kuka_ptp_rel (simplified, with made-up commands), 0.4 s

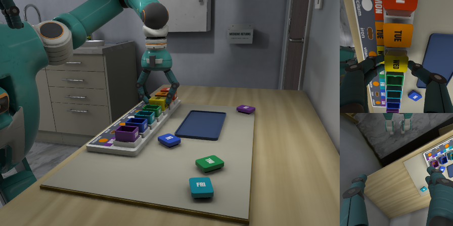R joints 153 54 -77 99 131 -101 -6, 370 -36 307, 0 0 -100, 0 100 0, 126, tips 0 -75 146, 12 74 147, -12 74 147. L joints 78 126 -57 130 -69 73 55, 335 411 69, 0 -1 -100, 90 45 0, 46, tips 0 31 145, 12 -32 146, -12 -31 146. Torso joints 385. Base. Camera 923 -162 310, -65 69 -33, 73 68 -3

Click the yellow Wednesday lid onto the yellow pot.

R: PTP_REL {A1 -0.05, A2 0.09, A3 0.00, A4 0.15, A5 0.01, A6 0.07, A7 0.03}
L: PTP_REL {A1 0.42, A2 0.39, A3 0.80, A4 -0.25, A5 0.93, A6 1.06, A7 -0.30}
L: GRIP(59.9)
L: SET_thumb({thumb_x 0.0, thumb_y 8.8, thumb_z 1.1})
L: SET_index({index_x 0.0, index_y -7.6, index_z 1.1})
L: SET_middle({middle_x 0.0, middle_y -6.9, middle_z 0.0})
